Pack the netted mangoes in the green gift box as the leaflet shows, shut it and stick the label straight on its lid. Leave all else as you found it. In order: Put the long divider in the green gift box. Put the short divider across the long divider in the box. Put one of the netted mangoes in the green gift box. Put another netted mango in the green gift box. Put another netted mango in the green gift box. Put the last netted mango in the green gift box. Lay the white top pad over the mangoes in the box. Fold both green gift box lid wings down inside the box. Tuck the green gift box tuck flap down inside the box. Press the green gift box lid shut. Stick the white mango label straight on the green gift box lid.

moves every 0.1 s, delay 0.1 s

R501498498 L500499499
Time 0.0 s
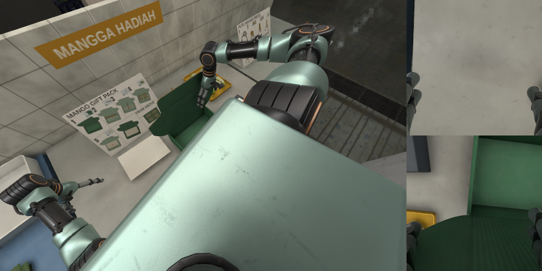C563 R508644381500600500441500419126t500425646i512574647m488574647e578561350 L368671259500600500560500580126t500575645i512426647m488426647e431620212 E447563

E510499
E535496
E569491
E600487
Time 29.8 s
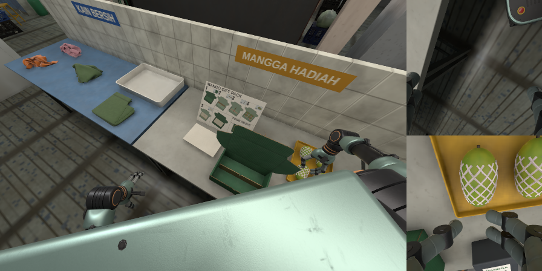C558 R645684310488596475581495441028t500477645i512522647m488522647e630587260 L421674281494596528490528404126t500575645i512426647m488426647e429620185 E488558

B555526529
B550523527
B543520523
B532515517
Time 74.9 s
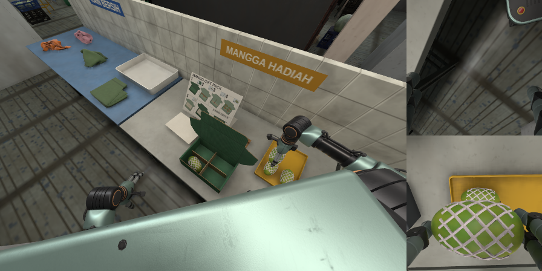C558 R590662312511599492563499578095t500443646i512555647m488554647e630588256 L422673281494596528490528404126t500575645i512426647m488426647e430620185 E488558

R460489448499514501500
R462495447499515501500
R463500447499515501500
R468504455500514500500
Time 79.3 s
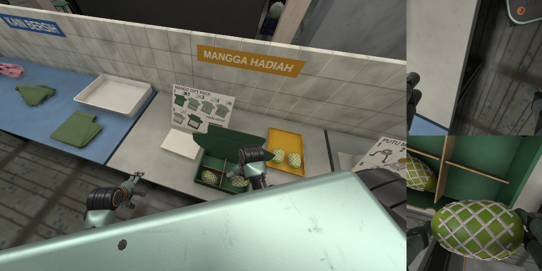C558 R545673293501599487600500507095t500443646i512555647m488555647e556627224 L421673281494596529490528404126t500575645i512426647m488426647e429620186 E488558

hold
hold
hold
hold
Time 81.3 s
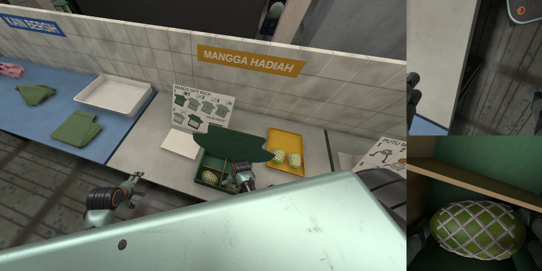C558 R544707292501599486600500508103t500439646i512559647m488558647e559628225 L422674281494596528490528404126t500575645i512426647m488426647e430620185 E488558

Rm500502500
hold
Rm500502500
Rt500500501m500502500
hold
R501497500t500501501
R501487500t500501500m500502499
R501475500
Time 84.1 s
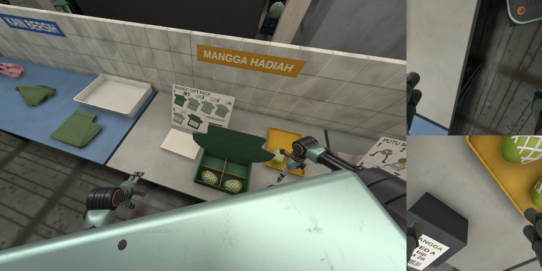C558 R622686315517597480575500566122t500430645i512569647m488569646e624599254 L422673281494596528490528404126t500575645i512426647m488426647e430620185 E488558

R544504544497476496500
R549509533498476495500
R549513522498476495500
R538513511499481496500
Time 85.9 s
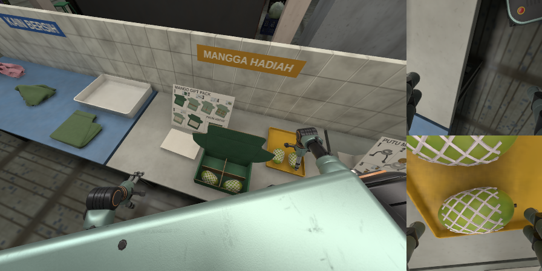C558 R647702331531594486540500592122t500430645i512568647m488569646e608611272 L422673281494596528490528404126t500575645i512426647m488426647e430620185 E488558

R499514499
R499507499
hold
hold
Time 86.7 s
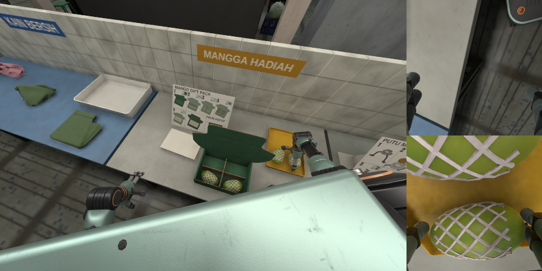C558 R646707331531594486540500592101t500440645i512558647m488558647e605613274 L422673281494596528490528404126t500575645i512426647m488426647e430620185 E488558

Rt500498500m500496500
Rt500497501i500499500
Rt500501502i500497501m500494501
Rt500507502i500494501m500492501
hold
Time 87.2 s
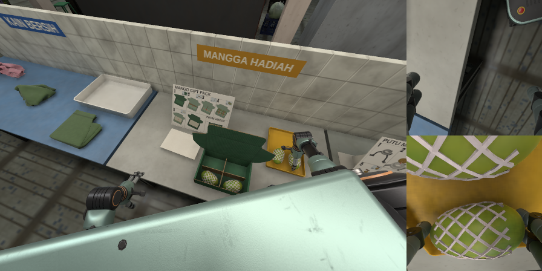C558 R647707331531594486540500592101t500439647i512556647m488557647e605612274 L422673281494596528490528404126t500575645i512426647m488426647e430620185 E488558

Rt500510500i500492500m500489500
hold
Rt500510500i500492500
R500498499
Rt500508501i500494500m500493501
Rt500506501i500496500m500495501
Rt500503501i500498500m500497501
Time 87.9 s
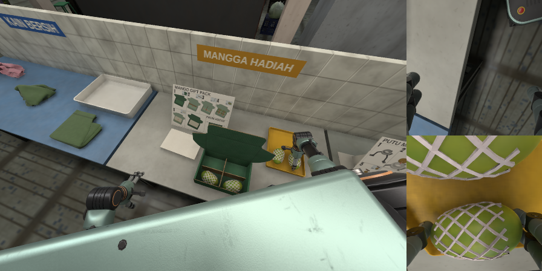C558 R647707331531594486540500592096t500440646i512553647m488553647e605612274 L422673281494596528490528404126t500575645i512426647m488426647e430620185 E488558

Rt500502500i500499500m500498500
Rt500501500i500499500m500499500
R500497499t500501500i500501500
Rt500501500
R499498499t500501500m500499500
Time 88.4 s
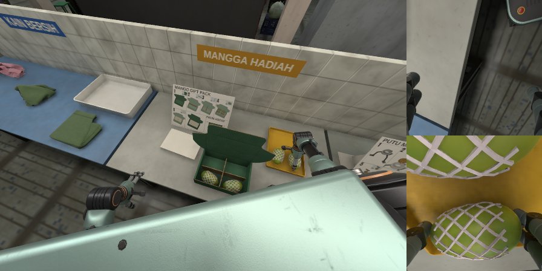C558 R647707331531594486540500592097t500439646i512554647m488554647e605612274 L422673281494596528490528404126t500575645i512426647m488426647e430620185 E488558

Rm500499500
Ri500499500
R499491499t500506501i500496500m500496500
R499479499t500510501i500494500m500493500
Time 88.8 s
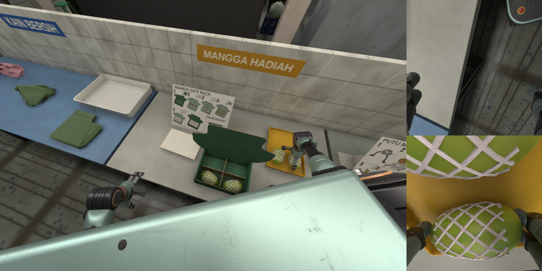C558 R647706331531594486540500592097t500439646i512554647m488554647e606612273 L422673281494596528490528404126t500575645i512426647m488426647e430620185 E488558

R496469495500497500500t500511501i500493500m500492500
R488467487500492501500t500511500i500491500m500490500
R481470480500488502500t500508500i500491500m500492500
R470475471501483503500t500506500i500492500m500493500
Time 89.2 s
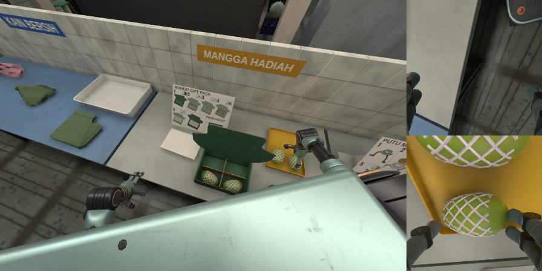C558 R642694327532594490531500595075t500452646i512545647m488544647e617606261 L422673281494596528490528404126t500575645i512426647m488426647e430620185 E488558

R460482464501480504500t500507499i500492499m500493499
R453487459500479505500t500499499i500496500m500495500
R461491467500483504500t500500499i500495500m500495500
R480496484t500504499i500495500m500495500
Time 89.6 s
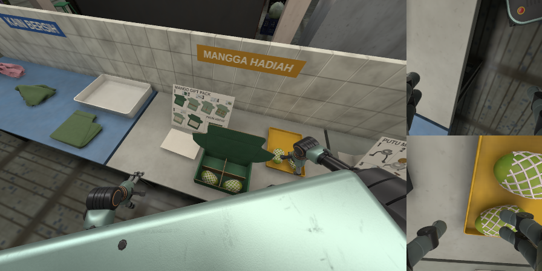C558 R625687312528596500501499600065t500455645i512537647m488537646e629591248 L422673281494596529490528404126t500575645i512426647m488426647e430620185 E488558

R495499497499498501500t500505500i500495500m500495500
Rt500505500i500495500m500495500
Rt500505500i500495500m500495500
Rt500505500i500495500m500496500
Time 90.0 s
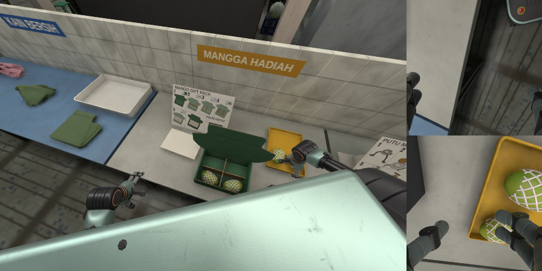C558 R624688312528596499501501600054t500461645i512532647m488532646e629590247 L422673281494596528490528404126t500575645i512426647m488426647e430620185 E488558

Rt500505500i500495500m500495500
Rt500505500i500495500m500496500
Rt500505500i500495500m500496500
Rt500505500i500495500m500496500
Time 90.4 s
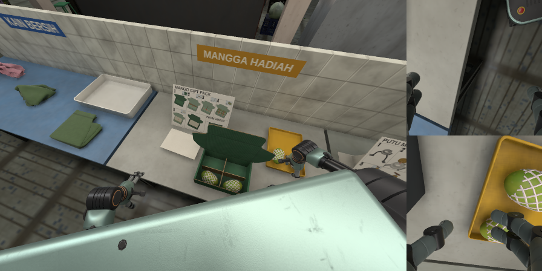C558 R625688312528596499501501600043t500467645i512527647m488527646e629591248 L422673281494596528490528404126t500575645i512426647m488426647e430620185 E488558

Rt500505500i500495500m500496500
Rt500505500i500495500m500496500
Rt500505500i500495500m500496500
Rt500505500i500495500m500496500
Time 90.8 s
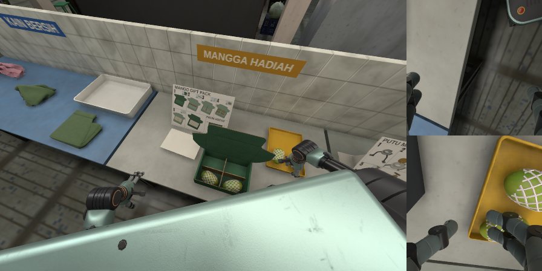C558 R625688312528596499501501600031t500473645i512520647m488522646e629590248 L422673281494596528490528404126t500575645i512426647m488426647e430620185 E488558

Rt500505500i500495500m500496500
Rt500505500i500495500m500496500
Rt500505500i500495500m500496500
Rt500505500i500495500m500496500
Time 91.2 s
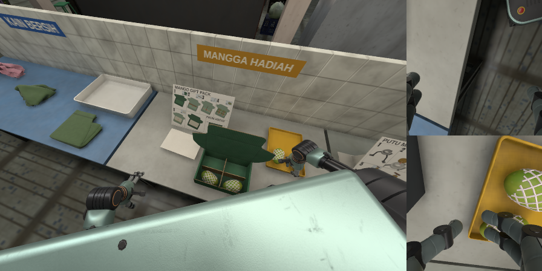C558 R625688312528596499501501600021t500479645i512516647m488518646e629590248 L422673281494596528490528404126t500575645i512426647m488426647e430620185 E488558

Rt500505500i500495500m500496500
Rt500505500i500495500m500496500
Rt500505500i500495500m500496500
Rt500505500i500495500m500496500
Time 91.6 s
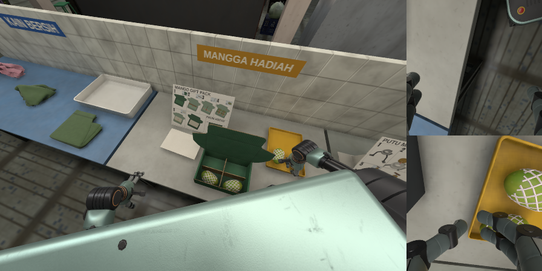C558 R625688312528596499501501600009t500485645i512509647m488513646e629590248 L422673281494596528490528404126t500575645i512426647m488426647e430620185 E488558

Rt500505500i500495500m500496500
Rt500505500i500495500m500496500
Rt500505500m500496500
R500499500t500494500i500510500m500506500
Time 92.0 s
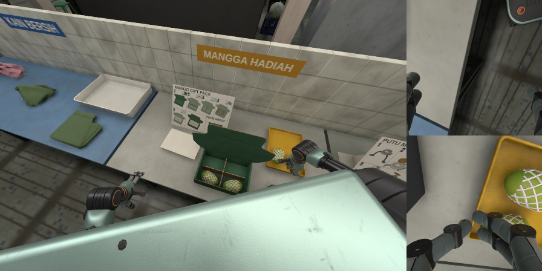C558 R625688312528596499501501600000t500491645i512505647m488509646e629590248 L422673281494596528490528404126t500575645i512426647m488426647e430620185 E488558

R503499502500499500500t500484500i500520500m500515500
R506500505t500476500i500523500m500523500
R508501506500499500500t500473500i500525500m500526500
R508501506500499500500t500472500i500529500m500529500
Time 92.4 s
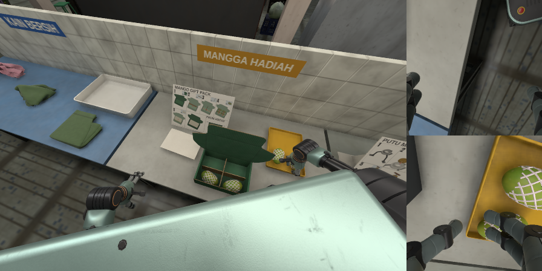C558 R627688314528596499499501600050t500465646i512530647m488533647e629591248 L422673281494596528490528404126t500575645i512426647m488426647e430620185 E488558

R508500505500498500500t500472500i500532500m500529500
R508500505t500472500i500529500m500529500
R508500506501499500500i500524499
R508500507501499500500t500488500i500515499m500514499
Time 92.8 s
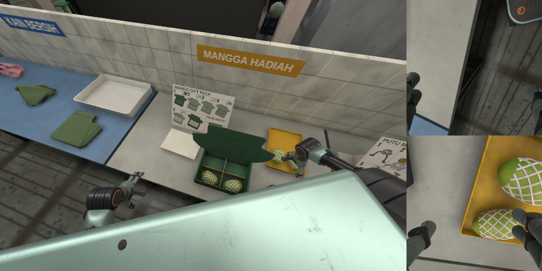C558 R631689317527596500498500600113t500434646i512564647m488564647e628591250 L422673281494596528490528404126t500575645i512426647m488426647e430620185 E488558

R510500507500498500500t500492499
R511500508500498501500
R511499508
R511499508501498500500t500501500
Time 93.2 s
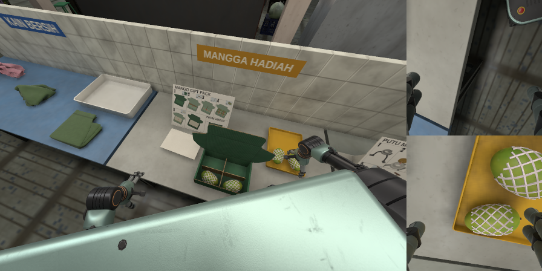C558 R636689320526596501495500600123t500429645i512569647m488569646e628592252 L422673281494596528490528404126t500575645i512426647m488426647e430620185 E488558

R510500508t500501500
R510500508500498500500
R509500507500498500500
R509501506
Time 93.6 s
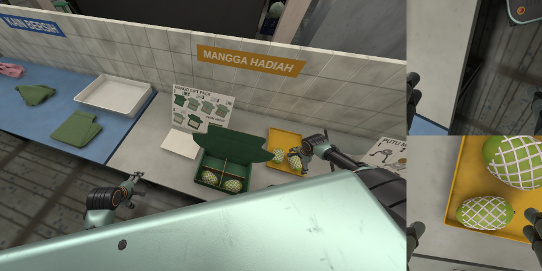C558 R640689324526596502493500600122t500430645i512569647m488569646e627593254 L422673281494596528490528404126t500575645i512426647m488426647e430620185 E488558

R508502505500499500500
R507502505500499500500
R507501505500498500500
R508501505
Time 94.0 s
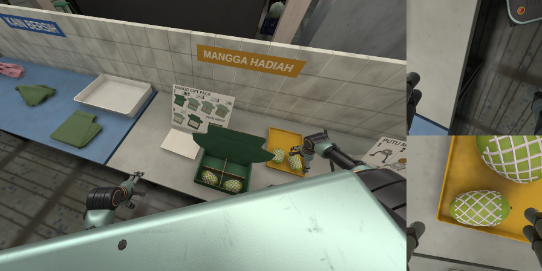C558 R643690326526597502491500600122t500430645i512569647m488569646e625596255 L422673281494596528490528404126t500575645i512426647m488426647e430620185 E488558

R507502504501499500500
R506502504501499500500
hold
hold
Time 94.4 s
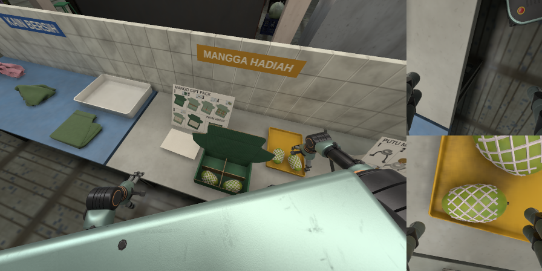C558 R646692328526597503489500599122t500430645i512569647m488569646e624597256 L422673281494596528490528404126t500575645i512426647m488426647e430620185 E488558

hold
R501511500500497500500
R502524500500494500500
R501530500500495500500
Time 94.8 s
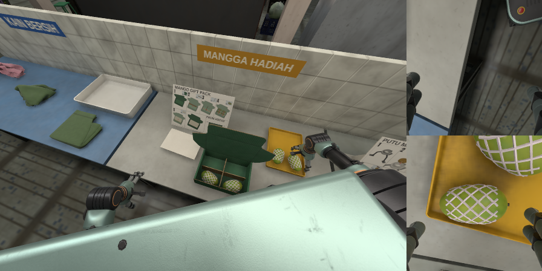C558 R646698328525597504484500599122t500430645i512569647m488569646e621601257 L422673281494596528490528404126t500575645i512426647m488426647e430620185 E488558

R500526500
R499520499
R498515499
R499507499
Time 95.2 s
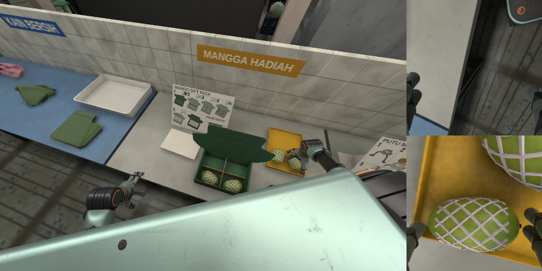C558 R646707328525597504483500599121t500430646i512569647m488569646e615608260 L422673281494596528490528404126t500575645i512426647m488426647e430620185 E488558

R499502499
hold
Rt500504500i500496500m500495500
Rt500511500i500489500m500487500
Rt500511500i500489500
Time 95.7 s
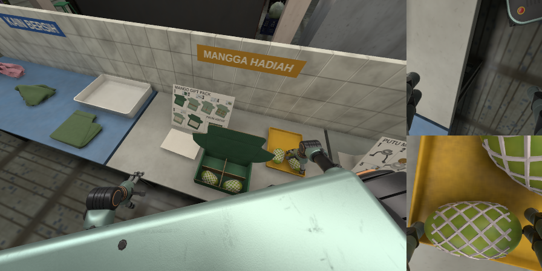C558 R646707328525597504484500599113t500435646i512564647m488564647e614609260 L422673281494596528490528404126t500575645i512426647m488426647e430620185 E488558

Ri500491500m500495500
Rt500494500i500496500
Rt500497501i500501500m500497501
Rt500502501i500498500m500493501
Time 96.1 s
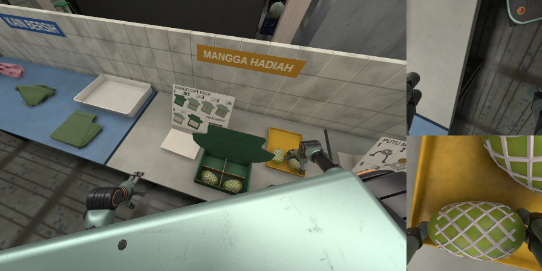C558 R646707328525597504484500599107t500435646i512557647m488559646e614609260 L422673281494596528490528404126t500575645i512426647m488426647e430620185 E488558

Rt500509502i500494501m500491501
Rt500510502i500493501m500491501
Rt500511501i500491501m500488501
hold
Ri500493500
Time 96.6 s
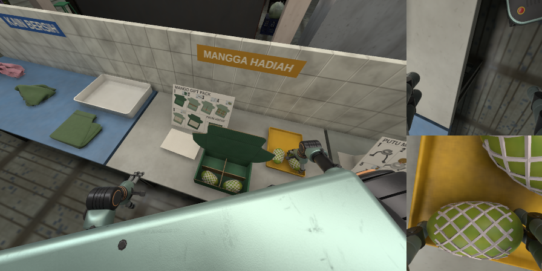C558 R646707328525597504484500599099t500439646i512554647m488556647e614609260 L422673281494596528490528404126t500575645i512426647m488426647e430620185 E488558

Rt500510501
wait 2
R500485499
R498470498
R487460491500499500500
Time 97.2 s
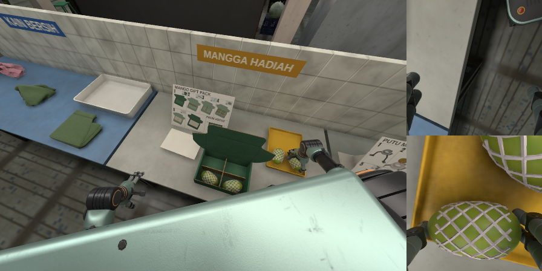C558 R646700328526597505483500599097t500440646i512553647m488555647e618605257 L422673281494596528490528404126t500575645i512426647m488426647e429620185 E488558

R472459481500498500500
R456468470500497500500
R447479462499495500500
R443485458499492500500t500512501i500492500m500488500
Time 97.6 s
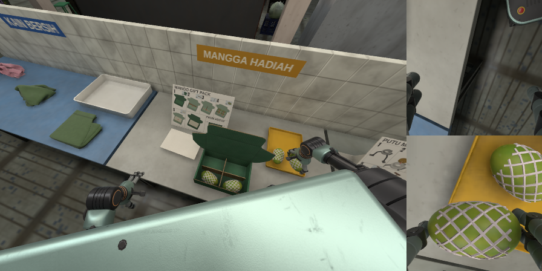C558 R631689317526596506479500598097t500440646i512553647m488554647e629589249 L421673281494596528490528404126t500575645i512426647m488426647e429620185 E488558

R444486457500490501500
R445486456500488501500
R447486457499486500500
R446484457499483500500
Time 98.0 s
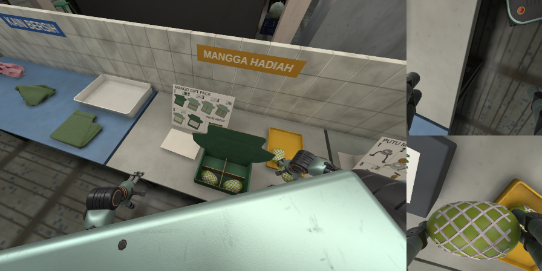C558 R605683297525596511459500591095t500440646i512552647m488553647e633581242 L422673281494596528490528404126t500575645i512426647m488426647e430620185 E488558

R446483459500481500500
R449482466500480500500
R452482473500480500500
R455483483500480500500
